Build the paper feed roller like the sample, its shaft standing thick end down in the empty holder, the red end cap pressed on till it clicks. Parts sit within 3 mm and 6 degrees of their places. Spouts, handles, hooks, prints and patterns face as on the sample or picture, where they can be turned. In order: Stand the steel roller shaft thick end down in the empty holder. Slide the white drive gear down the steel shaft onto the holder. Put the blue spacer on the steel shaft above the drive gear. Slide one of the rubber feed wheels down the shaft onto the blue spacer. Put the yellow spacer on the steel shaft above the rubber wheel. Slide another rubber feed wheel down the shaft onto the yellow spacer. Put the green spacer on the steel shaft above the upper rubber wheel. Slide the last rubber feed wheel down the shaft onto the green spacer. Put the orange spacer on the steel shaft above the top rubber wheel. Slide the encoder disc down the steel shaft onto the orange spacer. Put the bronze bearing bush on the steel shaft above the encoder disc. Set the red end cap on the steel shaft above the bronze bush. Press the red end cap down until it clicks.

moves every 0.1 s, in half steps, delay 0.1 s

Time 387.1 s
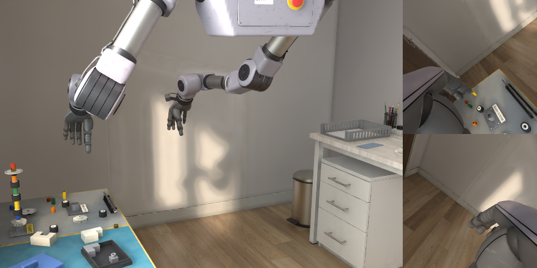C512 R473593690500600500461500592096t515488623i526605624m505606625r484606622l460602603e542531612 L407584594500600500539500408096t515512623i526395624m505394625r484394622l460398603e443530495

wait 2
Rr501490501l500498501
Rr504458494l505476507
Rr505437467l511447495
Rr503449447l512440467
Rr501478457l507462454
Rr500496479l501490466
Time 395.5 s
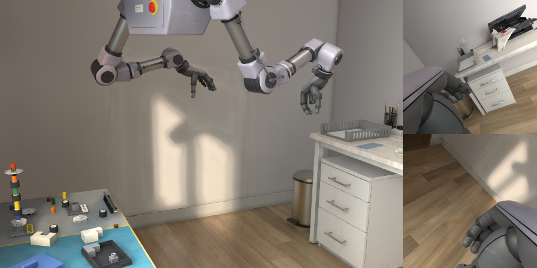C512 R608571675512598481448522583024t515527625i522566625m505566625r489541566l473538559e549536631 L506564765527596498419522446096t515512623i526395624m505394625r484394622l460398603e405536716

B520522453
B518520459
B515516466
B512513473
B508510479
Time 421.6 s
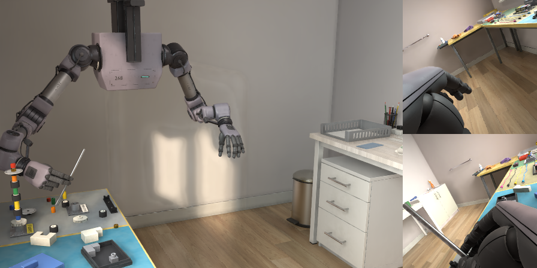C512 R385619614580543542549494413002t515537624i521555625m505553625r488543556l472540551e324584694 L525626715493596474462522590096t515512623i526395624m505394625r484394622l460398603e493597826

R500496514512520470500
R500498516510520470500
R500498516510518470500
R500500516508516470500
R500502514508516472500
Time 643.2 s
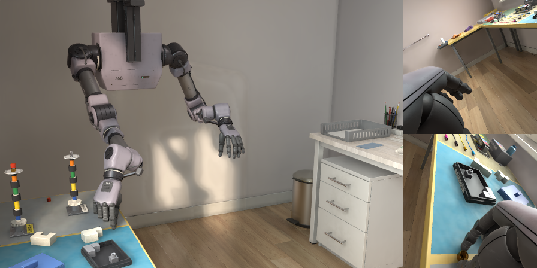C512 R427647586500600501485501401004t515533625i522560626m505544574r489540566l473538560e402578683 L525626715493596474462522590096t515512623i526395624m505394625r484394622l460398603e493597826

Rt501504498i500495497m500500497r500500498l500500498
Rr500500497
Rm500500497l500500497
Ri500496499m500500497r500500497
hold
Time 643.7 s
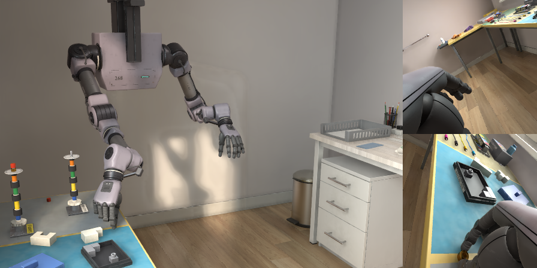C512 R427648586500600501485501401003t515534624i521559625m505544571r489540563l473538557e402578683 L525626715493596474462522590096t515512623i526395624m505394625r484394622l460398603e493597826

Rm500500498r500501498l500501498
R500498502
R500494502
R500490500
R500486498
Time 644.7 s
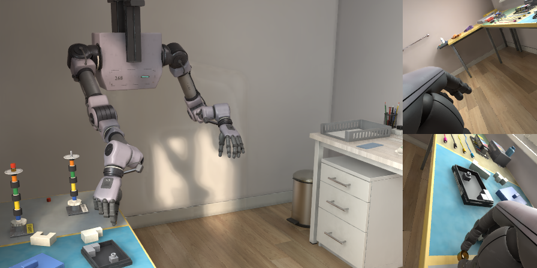C512 R428644586500600501485501401003t515534624i522559625m505544568r488541561l473538555e402579684 L525626715493596474462522590096t515512623i526395624m505394625r484394622l460398603e493597826

hold
hold
R498488500
R496474502
R488456508500498500500
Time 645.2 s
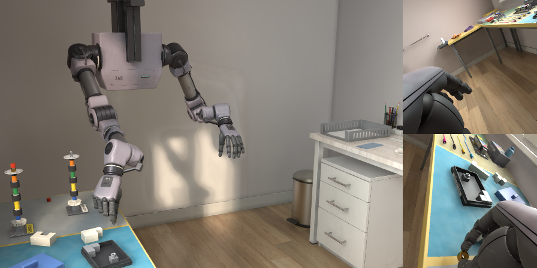C512 R427642586500600501484501401003t515534624i522559625m505544568r488541561l473538555e401581685 L525626715493596474462522590096t515512623i526395624m505394625r484394622l460398603e493597826

R476442516500496500500
R462436526502496500500
R456436532502494500500
R454436534502494500500
R452436536502494500500
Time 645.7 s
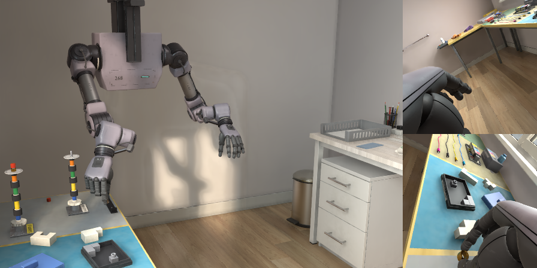C512 R418625593500600501489501401003t515534624i522559625m505544568r488541561l473538555e395590693 L525626715493596474462522590096t515512623i526395624m505394625r484394622l460398603e493597826

R452432536502494500500
R454434538502494500500
R456436536502494500500
R456432538502492500500
R458432538502490500500
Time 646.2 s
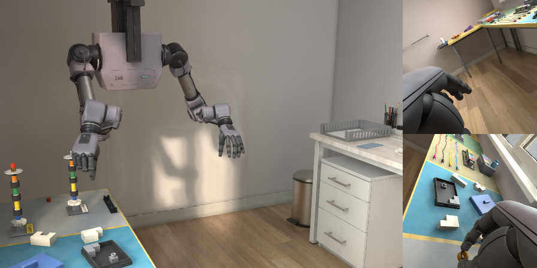C512 R407610602501600502494502400003t515534624i522559625m505544568r488541561l473538555e389595696 L525626715493596474462522590096t515512623i526395624m505394625r484394622l460398603e493597826

R458434538502490502500
R454438538502490502500
R450442540502490500500
R444450544502488500500
R444464544502488500500
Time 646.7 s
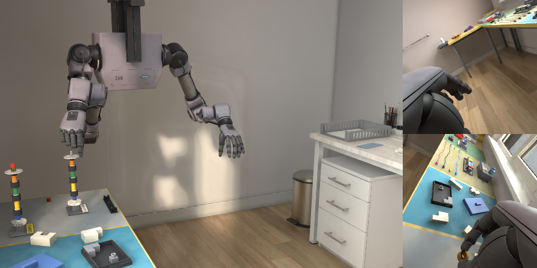C512 R395593613500600502504502400003t515534624i522559625m505544568r488541561l473538555e380597696 L525626715493596474462522590096t515512623i526395624m505394625r484394622l460398603e493597826

R454480536502490500500
R468494524502494500500
R484500512
R494500504
hold
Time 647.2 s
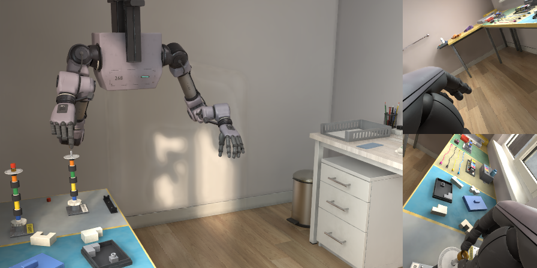C512 R386590620500600503510503401003t515534624i522559625m505544568r488541561l473538555e365598696 L525626715493596474462522590096t515512623i526395624m505394625r484394622l460398603e493597826

hold
hold
R498504500
R498510500498500500500
R498512500
R500512500
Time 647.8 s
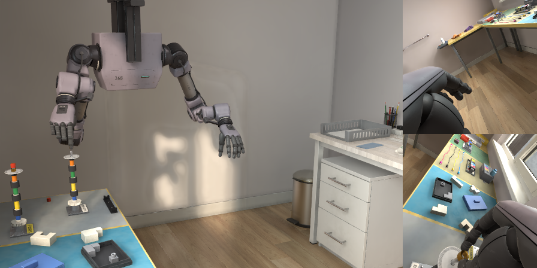C512 R386590620500600502510502401003t515534624i522559625m505544568r488541561l473538555e364599697 L525626715493596474462522590096t515512623i526395624m505394625r484394622l460398603e493597826

R500514500
R500516500
R500520500
R500520500
R500518500
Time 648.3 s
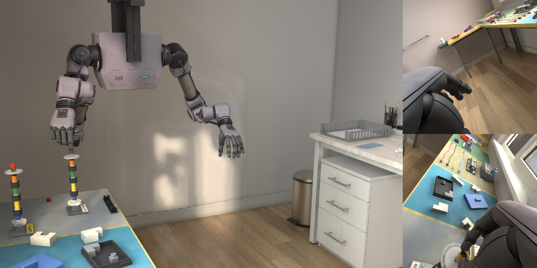C512 R386595620500600502510502401003t515534624i522559625m505544568r488541561l473538555e363600700 L525626715493596474462522590096t515512623i526395624m505394625r484394622l460398603e493597826

R500514500
R500508500
R500502500
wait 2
Rt500502500i500498500
R500498500t500499500i500499500
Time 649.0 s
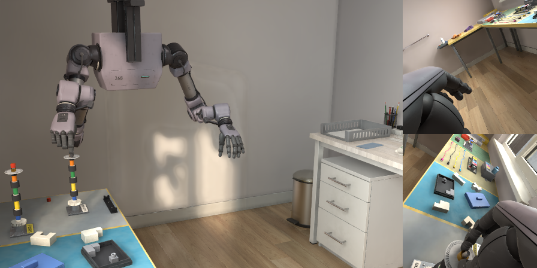C512 R386597620500600502510502401003t515534624i522559625m505544568r488541561l473538555e363601701 L525626715493596474462522590096t515512623i526395624m505394625r484394622l460398603e493597826

Ri500501500
hold
Rt500499500i500502500
hold
Rt500495500i500505500
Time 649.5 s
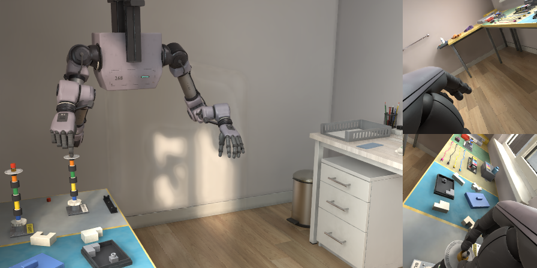C512 R386597620500600502510502401005t515532624i522561626m505544568r488541561l473538555e363601701 L525626715493596474462522590096t515512623i526395624m505394625r484394622l460398603e493597826

Rm500500503r500499503l500499502
Rm500500504r500499504l500499503
R500498500t500499500i500501500m500500504r500499504l500499504
R500486500t500497500i500503500m500500503
R496472500
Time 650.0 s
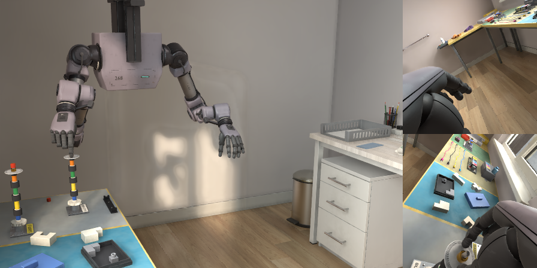C512 R386597620500600502510502401012t514528624i522565626m505544572r489540564l473537558e363601701 L525626715493596474462522590096t515512623i526395624m505394625r484394622l460398603e493597826

R480462502500506494500r500500501
R458466508502516488500
R432494517502522484500
R418528525502524480500
R428562533502522476500
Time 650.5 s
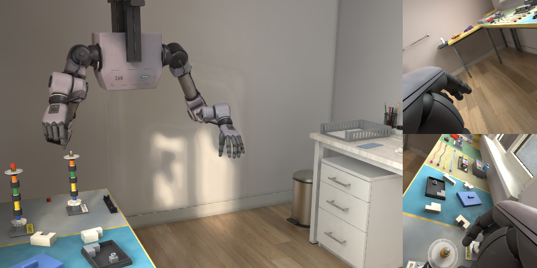C512 R376591622509600502498502400016t514525624i522568626m505544574r489540566l473537559e335595701 L525626715493596474462522590096t515512623i526395624m505394625r484394622l460398603e493597826

R446584538502522474500
R466594538500520474500
R474600538500518474500
R468600540500516476500
R460596540498516476500
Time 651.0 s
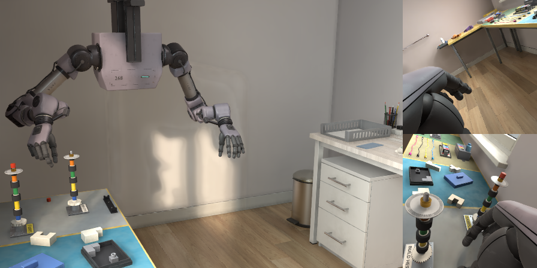C512 R366611631529596500482505402016t514525624i522568626m505544574r489540566l473537559e304580718 L525626715493596474462522590096t515512623i526395624m505394625r484394622l460398603e493597826

R452590540496516476500
R444586542496516476500
R442574540496514474500
R444564536496514472500
R462544524498510478500
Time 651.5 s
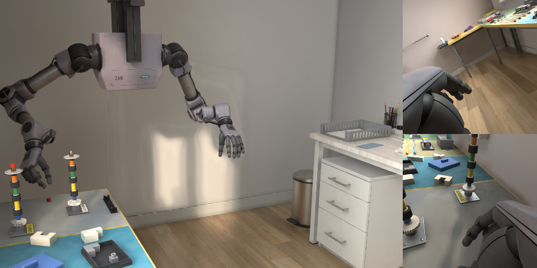C512 R352636642550586491469508405016t514525624i522568626m505544574r489540566l473537559e290565734 L525626715493596474462522590096t515512623i526395624m505394625r484394622l460398603e493597826

R484526512498506484500
R498510502498504492500
hold
hold
hold
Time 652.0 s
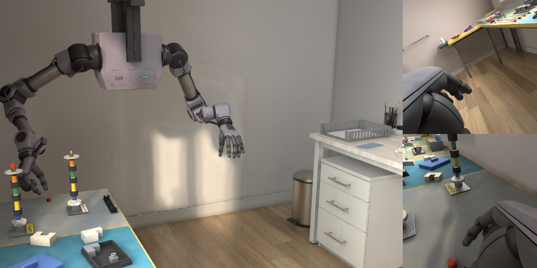C512 R349640645558581488466510407016t514525624i522568626m505544574r489540566l473537559e291566737 L525626715493596474462522590096t515512623i526395624m505394625r484394622l460398603e493597826

hold
R506506498t501501500i500499500
R510514496
R518524496
R520528496
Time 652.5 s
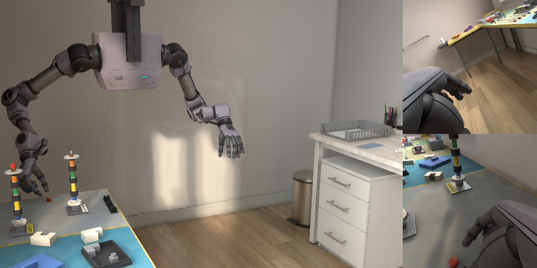C512 R350642644558581488466510407015t515526624i522567626m505544574r489540566l473537559e293570739 L525626715493596474462522590096t515512623i526395624m505394625r484394622l460398603e493597826

R518524496
R514518498t500501500i500498500
R508514498t500504500i500494500
R508512498
Rt500504500i500494500
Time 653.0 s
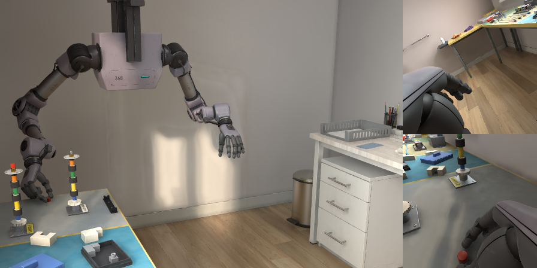C512 R354648643558581488466510407009t515529624i522563626m505544574r489540566l473537559e302582744 L525626715493596474462522590096t515512623i526395624m505394625r484394622l460398603e493597826

Rt500504500i500494500
Ri499494500
Rt499504500i499494500
Rt500501500i500497499
Rt500503499i500496498m500500499r500501498l500500499
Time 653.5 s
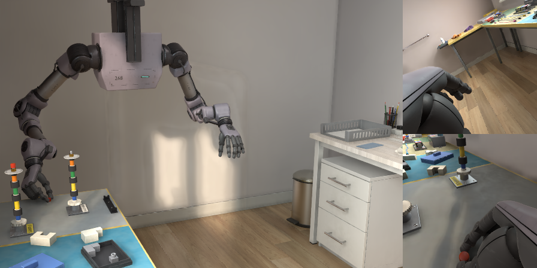C512 R354648643558581488466510407004t515531625i521557627m505544574r489540566l473537559e303583744 L525626715493596474462522590096t515512623i526395624m505394625r484394622l460398603e493597826

Rm500500497l500501498
Rt500506499i500495499r500500497
Rm500500497r500500498l500501498
hold
hold
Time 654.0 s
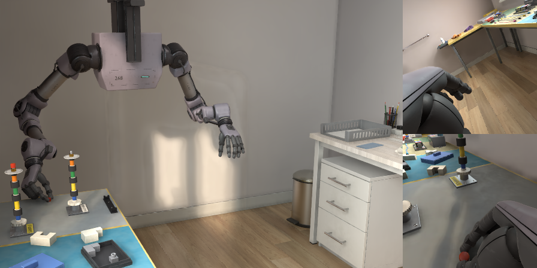C512 R354648643558581488466510407004t516531625i521556626m505544570r489541563l473538556e303583744 L525626715493596474462522590096t515512623i526395624m505394625r484394622l460398603e493597826

hold
Rt500503499i500497499
Rt500499500i500499500
Ri500501500
Rt500499500i500501500
Rt500499500i500501500
Rt500498500i500501500
Rt500494500i501506500
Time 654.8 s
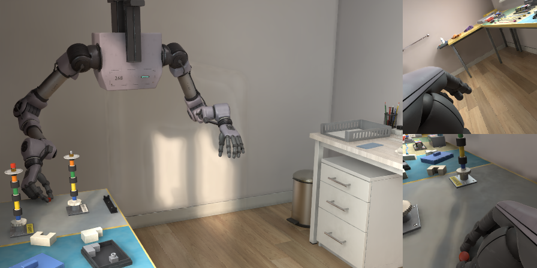C512 R354648643558581488466510407006t516530625i521558627m505544570r489541563l473538556e303583744 L525626715493596474462522590096t515512623i526395624m505394625r484394622l460398603e493597826

Rt499492500i501511499m500500502r500500502l500499502
Rt499495499i501511498m500500503r500500503
Rt499500500m500500504l500499502
Rt500503500i500501500l500500502
Rt500504500i500497501
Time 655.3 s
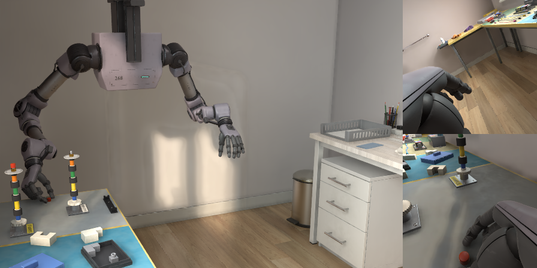C512 R354648643558581488466510407018t515524625i522569624m505544573r489541565l473537558e303583744 L525626715493596474462522590096t515512623i526395624m505394625r484394622l460398603e493597826

hold
Rt500503499
Ri500499500
Rt500502500i500499500
Rt500500501
R500498502498500500500
R500500504
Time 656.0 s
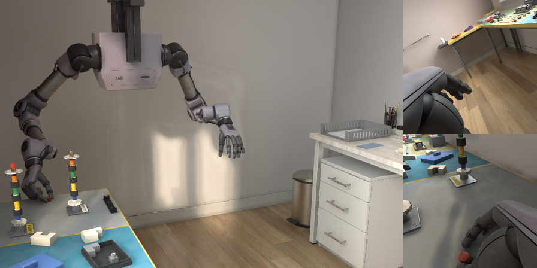C512 R354648643558581488466510407011t515529624i522565626m505544574r489541565l473538560e303583744 L525626715493596474462522590096t515512623i526395624m505394625r484394622l460398603e493597826

R500502504498500500500
R498502502
Rt499499499
hold
hold
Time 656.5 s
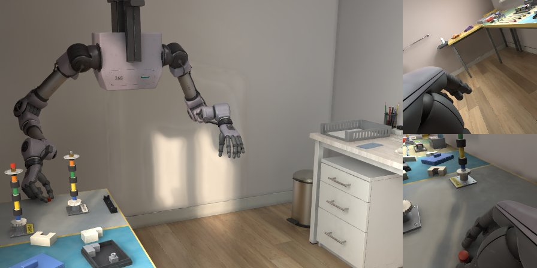C512 R354648644558581487466509406011t516528625i522565625m505544574r489541565l473538560e303583744 L525626715493596474462522590096t515512623i526395624m505394625r484394622l460398603e493597826

hold
Rt500502500i500497500
Rt500503500i500495500
hold
Rt499504500i499495500
Ri499495500
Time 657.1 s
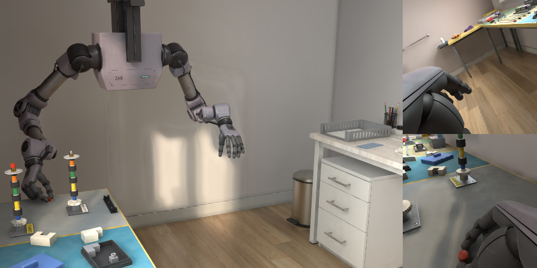C512 R354648644558581487466509406008t516529624i522561626m505544574r489541565l473538560e302583744 L525626715493596474462522590096t515512623i526395624m505394625r484394622l460398603e493597826

Rt499504500i499495500
R498502500t499504500i499494500
Rt500503499i500497499
Rt500504499i500497498m500500498r500500498l500500498
Rm500500497
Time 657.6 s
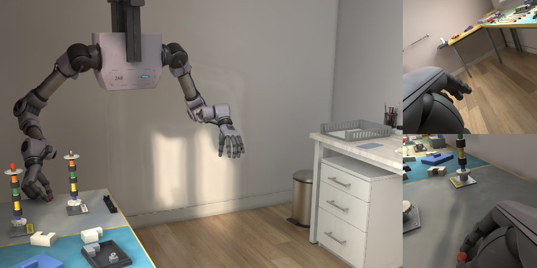C512 R354648644558581487466509406005t516530625i521556626m505544574r489541565l473538560e302582744 L525626715493596474462522590096t515512623i526395624m505394625r484394622l460398603e493597826

Rm500500497r500500497l500500497
Rm500500497
hold
hold
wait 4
R500494500
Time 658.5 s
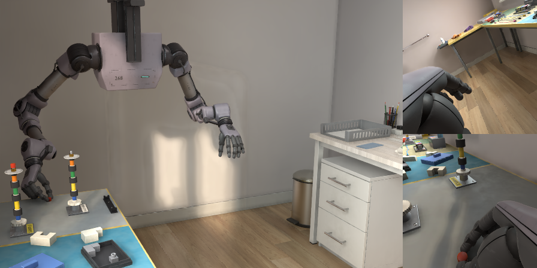C512 R354648644558581487466509406004t516531625i521556625m505544569r489541562l473538556e302582744 L525626715493596474462522590096t515512623i526395624m505394625r484394622l460398603e493597826

R500486500
R502480500
R502482500
R500490500
hold
